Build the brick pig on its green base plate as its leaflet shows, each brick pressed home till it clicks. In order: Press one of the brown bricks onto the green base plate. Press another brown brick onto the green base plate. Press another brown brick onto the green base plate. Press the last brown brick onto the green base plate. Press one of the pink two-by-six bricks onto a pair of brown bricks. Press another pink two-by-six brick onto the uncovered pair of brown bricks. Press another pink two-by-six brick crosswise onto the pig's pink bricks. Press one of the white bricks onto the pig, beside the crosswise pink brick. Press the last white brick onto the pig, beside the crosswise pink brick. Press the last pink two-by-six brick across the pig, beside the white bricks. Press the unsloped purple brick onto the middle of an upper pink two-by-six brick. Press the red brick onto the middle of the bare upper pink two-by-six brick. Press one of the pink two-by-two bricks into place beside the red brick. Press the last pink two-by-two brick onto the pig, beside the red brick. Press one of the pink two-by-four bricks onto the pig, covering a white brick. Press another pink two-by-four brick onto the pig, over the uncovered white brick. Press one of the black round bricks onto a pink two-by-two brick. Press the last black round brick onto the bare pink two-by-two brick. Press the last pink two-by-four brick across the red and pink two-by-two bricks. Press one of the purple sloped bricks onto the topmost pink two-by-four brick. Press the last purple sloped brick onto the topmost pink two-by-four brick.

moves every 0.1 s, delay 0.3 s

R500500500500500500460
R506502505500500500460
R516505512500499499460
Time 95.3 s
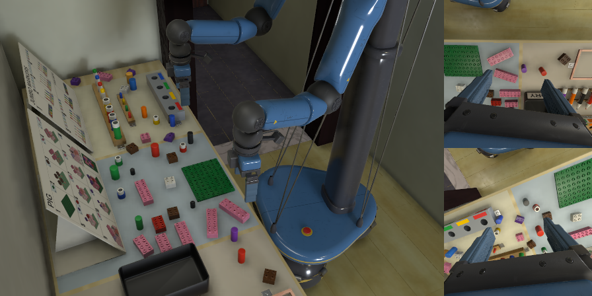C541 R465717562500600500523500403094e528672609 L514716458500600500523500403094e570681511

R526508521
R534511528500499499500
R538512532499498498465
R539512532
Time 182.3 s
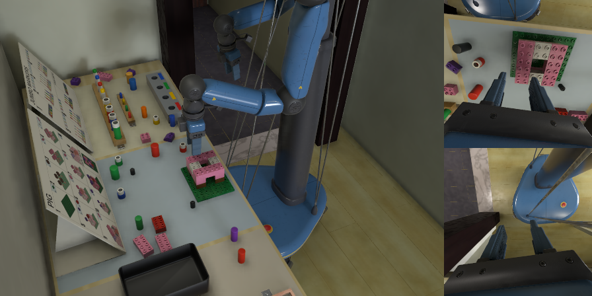C541 R511743640516598509552500414046e567670670 L475738523498600500530500404045e552702538

B497499489
B503500493
B506499486
B509498475
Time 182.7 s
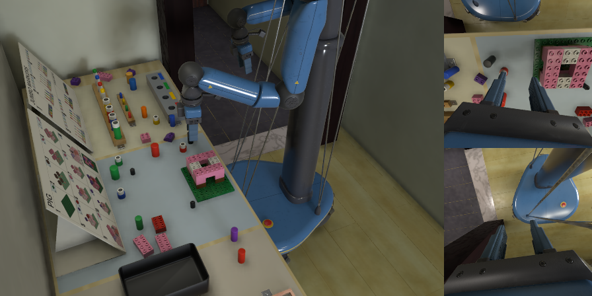C541 R522743649517598507542500409046e584670673 L473738537497600500519500402045e551702545

B511498465
R500500502 B514497457
B516495449
B519495441
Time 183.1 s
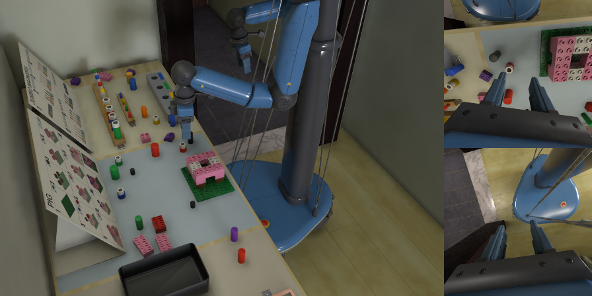C541 R521743650518598507537500407046e584670671 L466738541498600500513501401045e546702545

B521495435
B522495430
B523494426
B525493423
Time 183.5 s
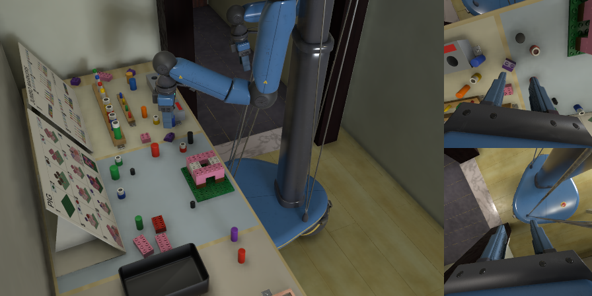C541 R521743654519598504521500402046e587670664 L450738556498600501497501400045e530702547

B526493421
B525493420
B525493421
B525494423
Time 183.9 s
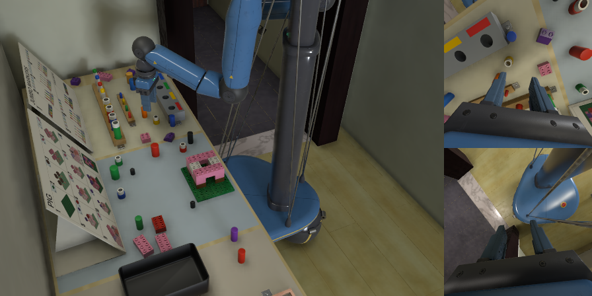C541 R523743660519598500498500400046e590670655 L431738581498600501474501403045e507702553

B523494426
B522494430
B521495435
B519496442
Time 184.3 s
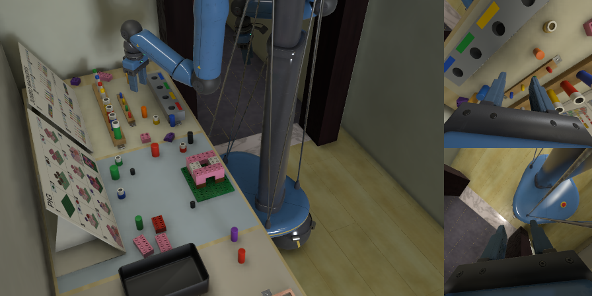C541 R526743666518598495474500403046e590670645 L418738611498600501452501412045e485702566

B516496449
B513497457
B511498465
B508498475
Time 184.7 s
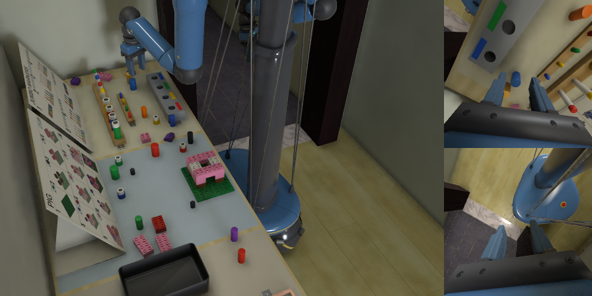C541 R530743670517598491456500410046e588670636 L413738637499600502436501423045e469702580

B505499485
B502500494
hold
hold
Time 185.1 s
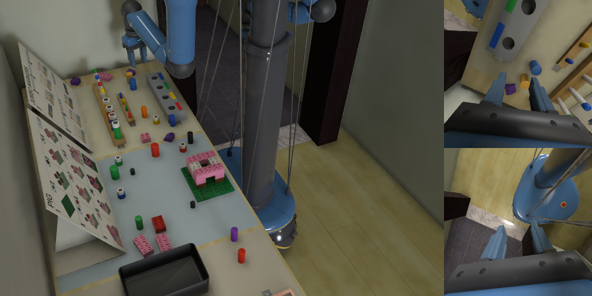C541 R532743672516598490448500415046e586670632 L412738650499600502429501430045e462702589

hold
hold
hold
L489502503500497500500
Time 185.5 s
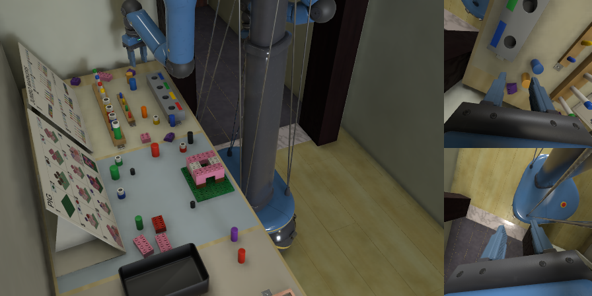C541 R532743672516598490447500415046e586670632 L412738650499600502428501430045e462702590

L476505505500494500500
L464507509500491500500
L456508511500489499500
L452508512500488499500
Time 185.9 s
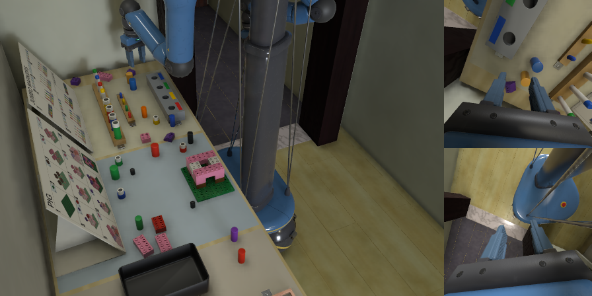C541 R532743672516598490447500415046e586670632 L409739651499600502431501428045e461702591

L452508510500487500500
L452507508500487501500
L452508504500487501500
L451509499500487500500
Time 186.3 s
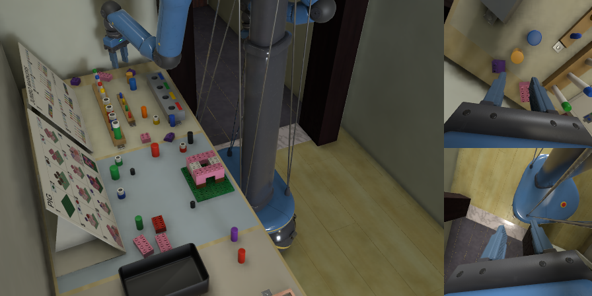C541 R532743672516598490447500415046e586670632 L389743655500600502444502417045e449700601

L451510495500486500500
L452511491500486500500
L455511488499487500500
L460511489499488500500
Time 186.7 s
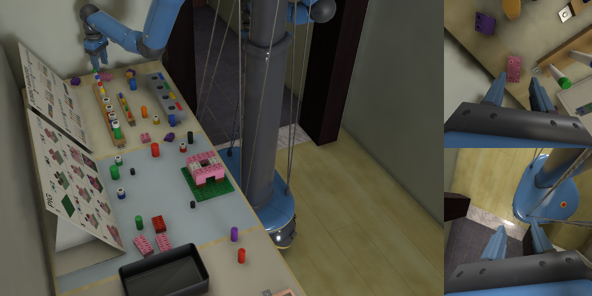C541 R532743672516598490447500415046e586670632 L368746656500600502461502408045e435695608

L466510492499490501500
L476507494500493501500
L485504497500495501500
L493502499
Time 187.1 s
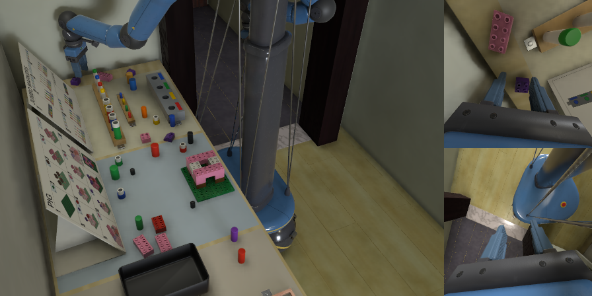C541 R532743672516598490447500415046e586670632 L349752651501600500480501402045e420687612

hold
L500499500
hold
L500502500
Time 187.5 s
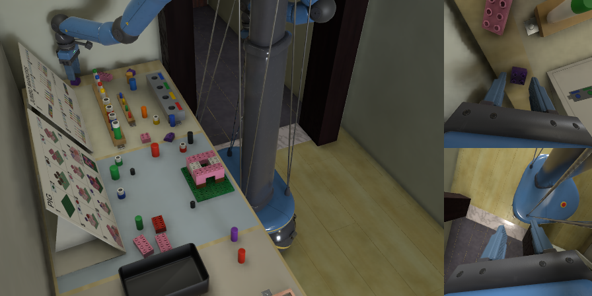C541 R532743672516598490447500415046e586670632 L343753649500600500486500401045e414682613

L501510499
L502518499500500499460
L501516500500500499460
L500510500500501500460
L500505500500501501462
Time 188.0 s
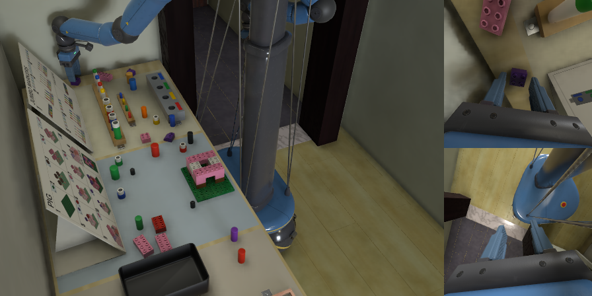C541 R532743672516598490447500415046e586670632 L344756649500600500486500401045e413682613

hold
L501503500
hold
hold
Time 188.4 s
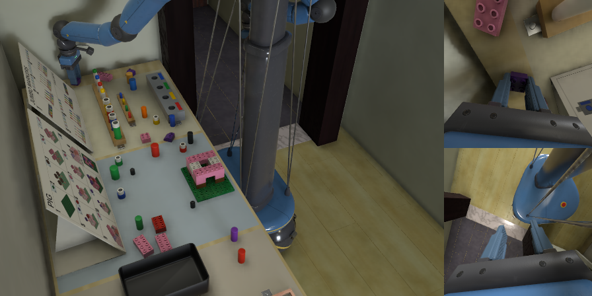C541 R532743672516598490447500415046e586670632 L344760649500600500485500401030e412681614

hold
hold
L501493500
L503484500
L513480502
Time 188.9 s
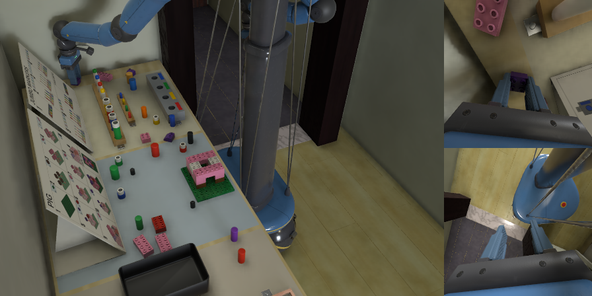C541 R532743672516598490447500415046e586670632 L344760649500600500485500401030e412681614

L525480504500501501500
L534480506499501502500
L539480508499501502500
L541481508500501502500
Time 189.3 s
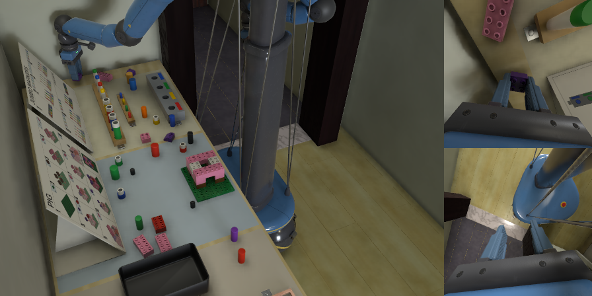C541 R532743672516598490447500415046e586670632 L347753650500600500485500401030e416684612

L542483506500501502500
L543485500499501503500
L544486494499501503500
L543487487499501502500
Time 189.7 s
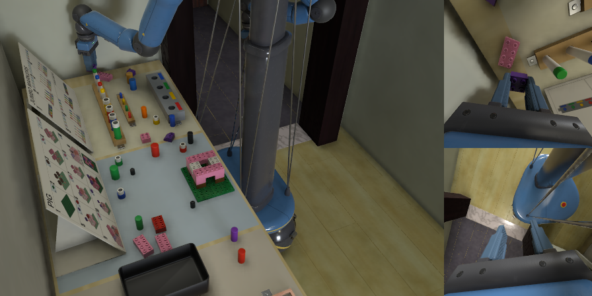C541 R532743672516598490447500415046e586670632 L364745654495600500483499401030e431693609

L542489483499501502500
L541490480499501503500
L539490478499501503500
L535491479499500502500
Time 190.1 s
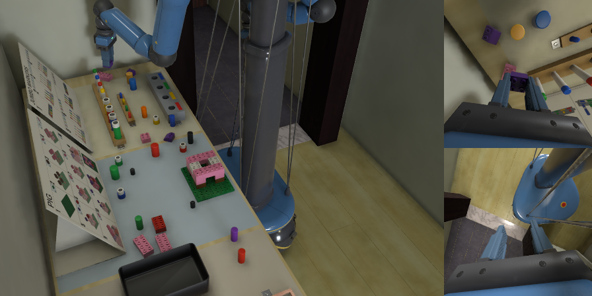C541 R532743672516598490447500415046e586670632 L383739650491600499482497402030e446699602

L530492481499500502500
L522494486
L514496491
L507498495499500500500
